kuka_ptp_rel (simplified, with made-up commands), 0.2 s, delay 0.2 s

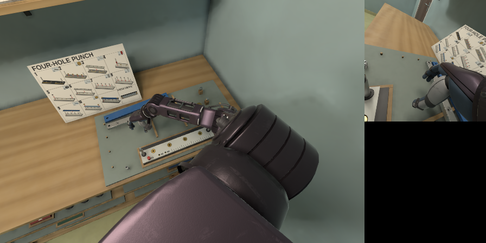R joints 13 35 -28 87 51 -48 -7, 471 -176 96, -7 15 -99, 91 42 0, 52, tips 13 7 105, 20 72 106, 5 73 106, -8 34 56, -18 33 50. Torso joints 858. Base. Head -48 60. Camera 95 -52 762, 33 -37 -87, -75 -67 0

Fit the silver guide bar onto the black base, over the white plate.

PTP_REL {A1 -0.02, A2 -3.24, A3 2.56, A4 -1.51, A5 -9.32, A6 -0.75, A7 7.63}
GRIP(48.8)
SET_thumb({thumb_x 0.0, thumb_y 2.7, thumb_z -0.5})
SET_index({index_x 0.0, index_y 0.8, index_z -1.0})
SET_middle({middle_x 0.0, middle_y -0.3, middle_z 0.0})
SET_ring({ring_x 0.1, ring_y -1.1, ring_z 0.5})
SET_little({little_x 0.6, little_y 1.1, little_z -0.1})
